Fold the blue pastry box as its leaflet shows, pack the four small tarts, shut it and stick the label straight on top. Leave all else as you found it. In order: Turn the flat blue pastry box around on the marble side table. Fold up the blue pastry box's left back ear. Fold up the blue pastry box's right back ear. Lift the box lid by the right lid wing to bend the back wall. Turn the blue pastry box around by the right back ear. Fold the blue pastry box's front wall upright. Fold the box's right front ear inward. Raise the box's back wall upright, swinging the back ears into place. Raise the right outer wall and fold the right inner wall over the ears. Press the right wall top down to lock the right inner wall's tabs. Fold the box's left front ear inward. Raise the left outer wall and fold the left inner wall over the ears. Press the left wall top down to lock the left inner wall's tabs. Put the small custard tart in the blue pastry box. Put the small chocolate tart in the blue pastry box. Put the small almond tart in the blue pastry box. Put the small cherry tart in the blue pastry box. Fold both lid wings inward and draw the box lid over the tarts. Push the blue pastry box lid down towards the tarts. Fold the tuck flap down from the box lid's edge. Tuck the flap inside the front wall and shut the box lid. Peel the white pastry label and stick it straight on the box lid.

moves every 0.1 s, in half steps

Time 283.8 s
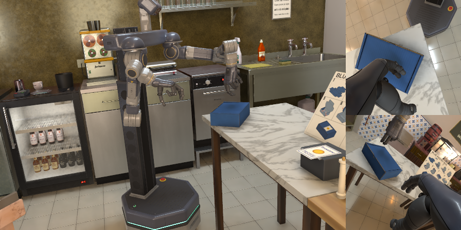C516 R493583611526596504596474512071t516504624i523589625m506590625r490540566l479539560e439607634 L582587672557574536563433540069t515496625i523411625m506411625r490460566l479461560e571548735

B502491497
B504480495
R497502495500500500500 B506470492
R495502491 B508461489
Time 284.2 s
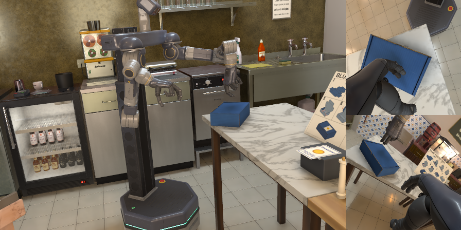C516 R490583603526597502596474510071t516504624i523589625m506590625r490540566l479539560e435607627 L580587663557575535563433539070t515496625i523411625m506411625r490460566l479461560e569548725

B509453486
B510447485
B511443483
B511440482
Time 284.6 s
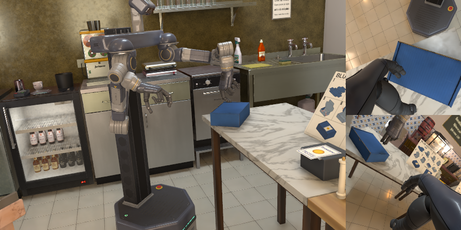C516 R477583579526597502596474506071t516504624i523589625m506590625r490540566l479539560e424607606 L570587634559574532565433536070t515496625i523411625m506411625r490460566l479461560e562548698

B511438482
B512438482
B512441483
B511445484
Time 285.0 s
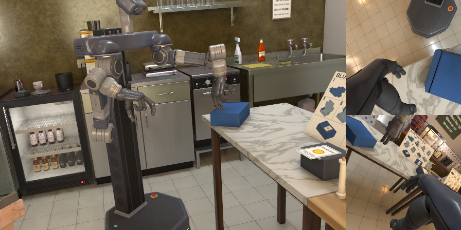C516 R460583551526596500596474500071t516504624i523589625m506590625r490540566l479539560e409607581 L556587601561574529567433532070t515496625i523411625m506411625r490460566l479461560e552548665

B509449485
B508456487
B507464489
B505473492
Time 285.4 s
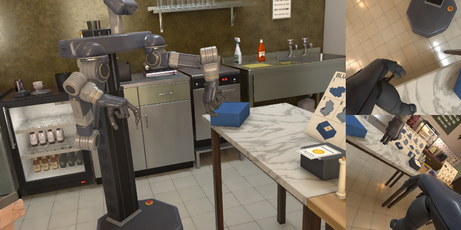C516 R447583531526596499596474496071t516504624i523589625m506590625r490540566l479539560e398607564 L545587578562574527568433529070t515496625i523411625m506411625r490460566l479461560e544548642

B503483495
B502493498
B504499499
B510499498
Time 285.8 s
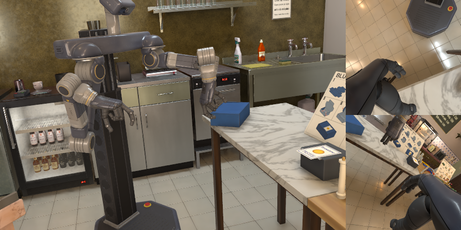C516 R445583527526596499596474496071t516504624i523589625m506590625r490540566l479539560e395607560 L543587573562574526568433529070t515496625i523411625m506411625r490460566l479461560e542548637

B518497495
B526496493
B533494491
B540493490
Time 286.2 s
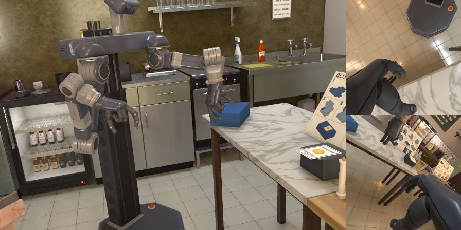C516 R450583519526596498596474494071t516504624i523589625m506590625r490540566l479539560e401607552 L549587562562574524569433527070t515496625i523411625m506411625r490460566l479461560e549548626

B545492489
B549492488
B552491486
B555491485
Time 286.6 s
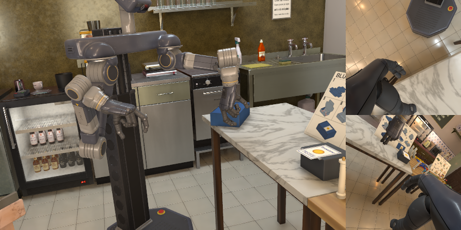C516 R460583502526597497596474490071t516504624i523589625m506590625r490540566l479539560e412607537 L561587541563574522570433525070t515496625i523411625m506411625r490460566l479461560e563548605

B557491485
B557491486
B556490486
B555490486
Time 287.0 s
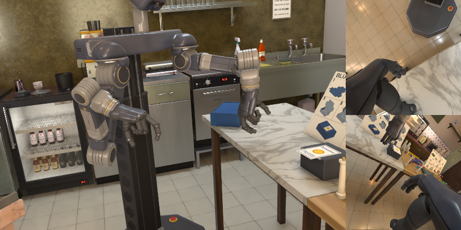C516 R471583481526597496595474486071t516504624i523589625m506590625r490540566l479539560e425607519 L574587516564574519571433521070t515496625i523411625m506411625r490460566l479461560e579548580

B553491486
B549492487
B543493488
L499498505 B538494490
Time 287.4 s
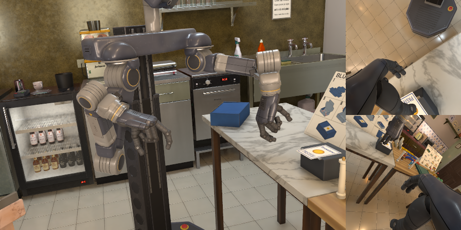C516 R480584463526597495595474482071t516504624i523589625m506590625r490540566l479539560e435607502 L583587493565574517572433518070t515496625i523411625m506411625r490460566l479461560e592548557

B532495492
B525496494
B517497495
B510498497
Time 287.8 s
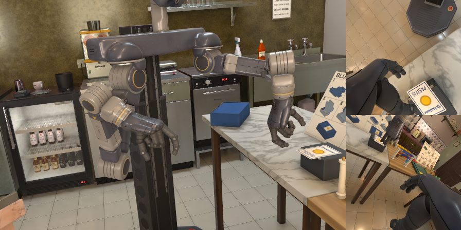C516 R484584453526597495594474480071t516504624i523589625m506590625r490540566l479539560e440607494 L588587481565574516572433517070t515496625i523411625m506411625r490460566l479461560e598548545

hold
hold
hold
hold
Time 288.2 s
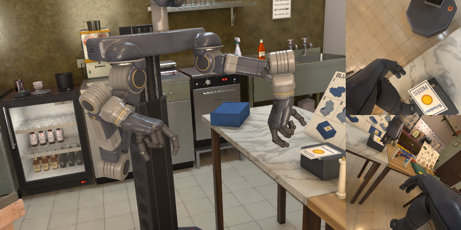C516 R484583453526596494594474480071t516504624i523589625m506590625r490540566l479539560e441607493 L588587481565574515572433517070t515496625i523411625m506411625r490460566l479461560e598548544

hold
hold
hold
hold
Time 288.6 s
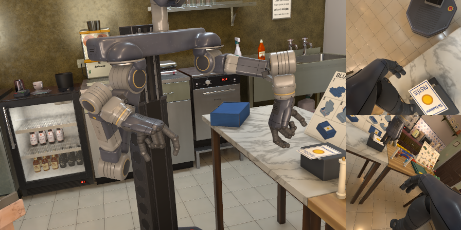C516 R484583452526597495594474480071t516504624i523589625m506590625r490540566l479539560e441607493 L588587481565574515572433517070t515496625i523411625m506411625r490460566l479461560e598548544

L505528501500502500500t500498500i500502500m500503500
L513554499t500490500i500511500m500511500
L512542500500502500500t500489500i500512500m500512500
Lt500489500i500512500m500512500
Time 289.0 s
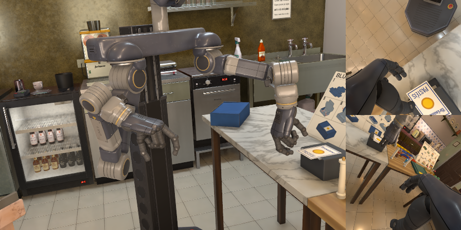C516 R484583453526597495594474480071t516504624i523589625m506590625r490540566l479539560e441607493 L590595480565574515572433516053t515488625i523420626m506420625r490460566l479461560e598552545

Lt500491500i500505500m500505500
Lt500498500i500504500m500504500
Lt500497500
Lt500498499i500503499m500503499r500500499l500500499
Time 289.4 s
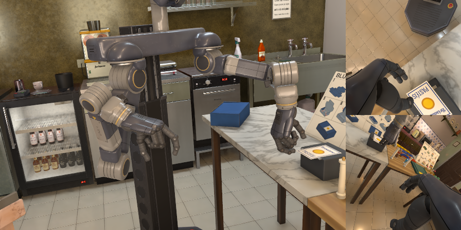C516 R484583453526597495594474480071t516504624i523589625m506590625r490540566l479539560e441607493 L590595480566574514572433516039t515481625i523427625m506427625r490460566l479461560e598552545

L508508507t500498500i500502500m500502500
L525526516t500498500
L537538520500498500500t500494499i500503500m500503500r500500498l501500498
L536538519t500499500i501500500m500501500r500500501l501500500
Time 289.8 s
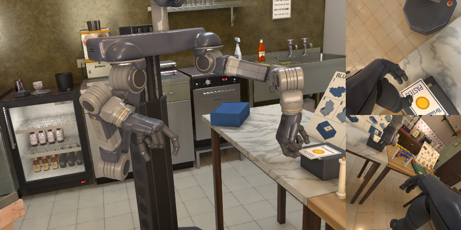C516 R484583453526597495594474480071t516504624i523589625m506590625r490540566l479539560e441607493 L596601483565574515572433516031t515476624i523430625m506430625r490460565l479461558e600554549

L529532514t500496499i500502499m500502499r500499500
L521522509t500500501i500502500m500502500r500500501
L515514505t500497500i500504500m500504500
L506506503t500497501
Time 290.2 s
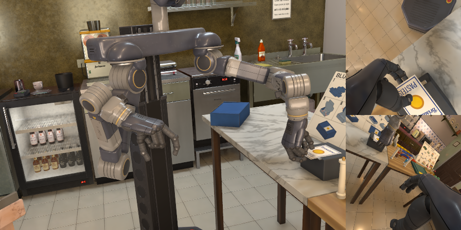C516 R484583453526597495594474480071t516504624i523589625m506590625r490540566l479539560e441607493 L600606485565574515572433516027t515474624i524433625m506433625r490460566l479461559e600557552

L501498502t500496500i500504500m500504500
Lt500498500i500501500m500501500
L499496503t500496499i500502500m500502500
L499496503t500498500
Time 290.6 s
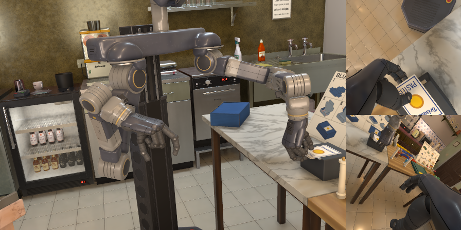C516 R484583453526597495594474480071t516504624i523589625m506590625r490540566l479539560e441607493 L601605485565574515572433516021t516471624i524435625m506435625r490460566l479461559e600557552

L501496502t499496500i500504500m500504500
L501496502i500504500m500504500
Lt500496500i500504500m500504500
L499496503t500496500i500504500m500504500
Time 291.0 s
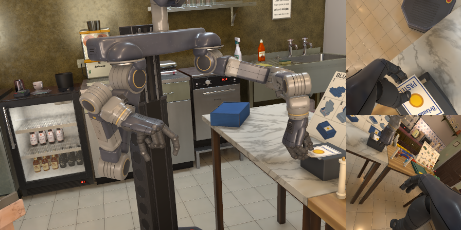C516 R484583453526597495594474480071t516504624i523589625m506590625r490540566l479539560e441607493 L601605484565574515572433516011t515466624i524440625m506440625r490460566l479461559e601557552

Lt500496500i500504500m500504500
Lt500496500i500504500m500504500
L499498503t500496500i500505500m500504500
Lt500496500i500505500m500504500
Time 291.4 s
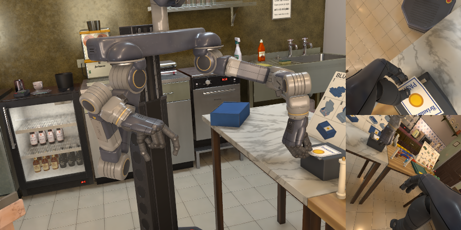C516 R484583453526597495594474480071t516504624i523589625m506590625r490540566l479539560e441607493 L601604485565574515572433516001t515462624i524445625m506445625r490460566l479461559e601557552

L501498502t500496500i500505500m500505500
Lt500499500i500502500m501500500
Lt500495498i499502499m500501499
L502490503t501490496i499503498m500502498r500500497l500500498e504490502
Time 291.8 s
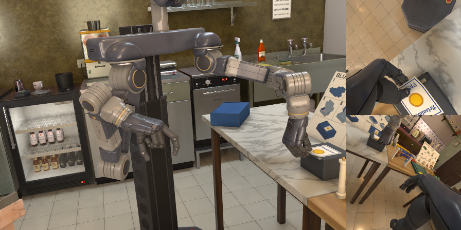C516 R484583453526597495594474480071t516504624i523589625m506590625r490540566l479539560e441607493 L601604485565574515572433516000t515460624i524447626m506447625r490460566l479461559e601557552

L506472503t501489496i498505498m499504498e505480501
L510456506r500500497l501500497e506474499
L515452505i499506498m500505498r500500497
L519454505r500500497l501499498
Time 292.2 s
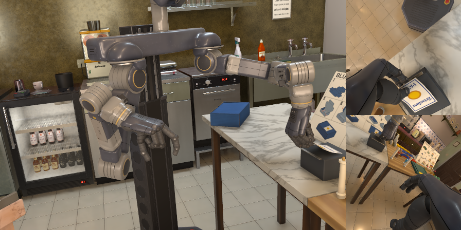C516 R484583453526597495594474480071t516504624i523589625m506590625r490540566l479539560e441607493 L604595485565574515572433516000t515459624i524448625m506447625r490460562l479461556e602552552

L526458508i499505498r500500497l500500498
L527458510r500500497l500500498
L526456508
L523452508m499504498r500499498l500499498
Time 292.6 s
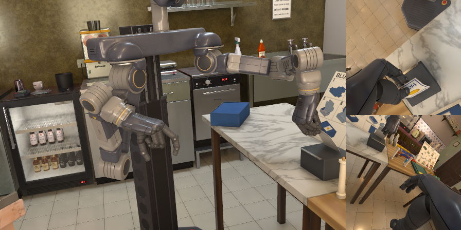C516 R484583453526597495594474480071t516504624i523589625m506590625r490540566l479539560e441607493 L610586487565574515572433516000t515459624i524448625m507447625r490460559l479461553e603547553

L520446507
L512454505
L505476504r499499499l500499499
L501494502
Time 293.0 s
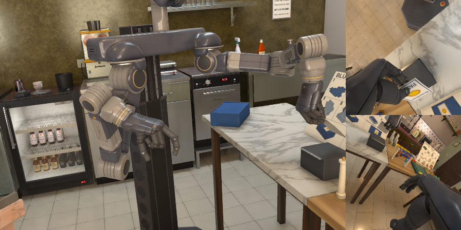C516 R484583453526597495594474480071t516504624i523589625m506590625r490540566l479539560e441607493 L612578487565574515573433516000t515459624i524448625m506447625r490459557l478459552e604542553

hold
Lr500499499l500499499
hold
L498498508e503494505
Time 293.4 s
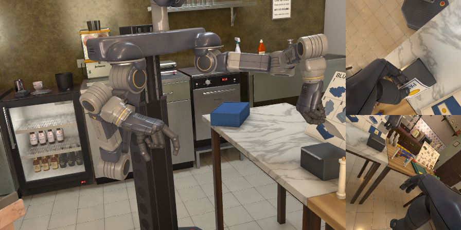C516 R484583453526597495594474480071t516504624i523589625m506590625r490540566l479539560e441607493 L612578487565574515572433516000t515459624i524448625m506447625r490458556l478458551e604542553

L499500542498506501500e521484548
L499502583498514501500e535468590
R500498504 L499504607500516500500e532462613
L499504611500516500500e521474610
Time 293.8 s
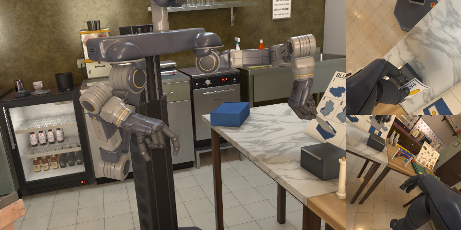C516 R484583453526597495594474480071t516504624i523589625m506590625r490540566l479539560e441607493 L612579505567574508573433509000t515459624i524448625m506447625r490458556l478458551e609536570

L497502608500516500500e511486609
L498504605501516502500e502480612
L498504605501516502500e493488612
L498502602501516502500e485504603
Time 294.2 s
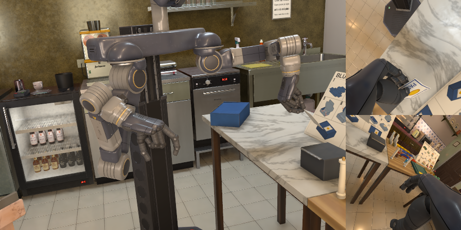C516 R484583453526597495594474480071t516504624i523589625m506590625r490540566l479539560e441607493 L612580528567574499574433500000t515459624i524448625m506447625r490458556l478458551e610533595

L498502565
L498500522500502500500
Lt500490496r500499499
hold
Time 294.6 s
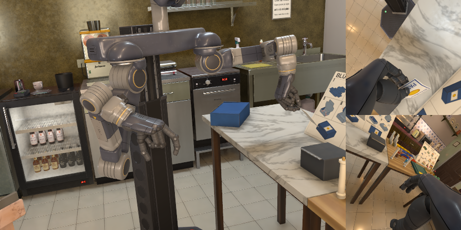C516 R485583453526597495594474480071t516504624i523589625m506590625r490540566l479539560e441607493 L612580533567574498574433498000t515459624i523448625m506447625r490457556l478458551e608534604

hold
hold
B498500499
B492500498
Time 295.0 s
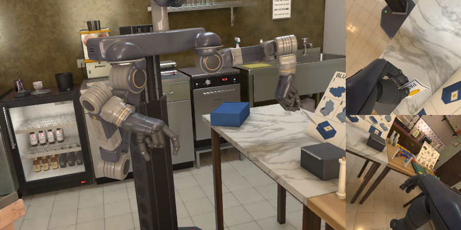C516 R484583453525597495594474479071t516504624i523589625m506590625r490540566l479539560e441607493 L611580533567574498574433498000t515459624i523448625m506447625r490457556l478458551e608534604

B483500495
B473500492
L493496508 B463500489
B455500486
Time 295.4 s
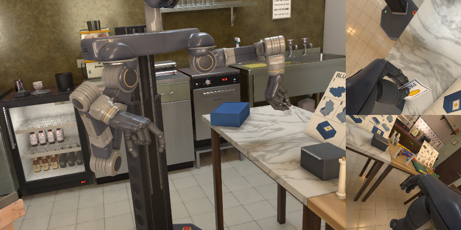C516 R472583463525597494594474477071t516504624i523589625m506590625r490540566l479539560e431607502 L601580540567574496574433496000t515459624i523448625m506447625r490457556l478458551e601534609

B448501484
B443501483
B439501482
B436500480
